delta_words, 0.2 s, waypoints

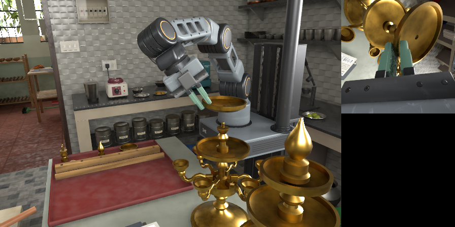R 75 176 638, 57 82 1, 82 -57 2, 11. Base. Camera 528, -1 31 95, 100 3 0

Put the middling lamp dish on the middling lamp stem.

R left 2 down 5 tipaway 0 close 11 B500500500
